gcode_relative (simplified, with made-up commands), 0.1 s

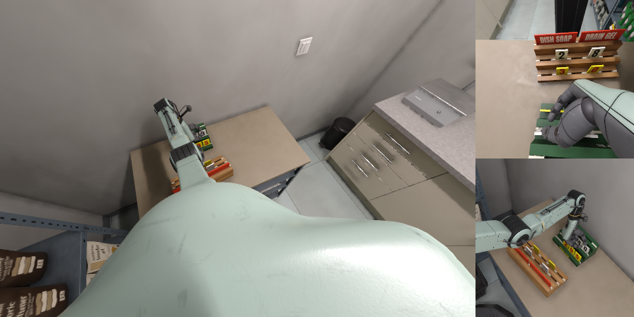R 731 13 125, 44 -50 -75, -81 14 -57, 2, tips 25 31 149, 27 60 147, 7 43 87, -12 40 81. Camera 93 -20 889, 46 -15 -87, -31 -95 0

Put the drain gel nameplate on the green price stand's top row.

G91 G1 X-5.1 Y2.8 Z-0.1 A0.9 B-0.8 C-3.9 S1.8
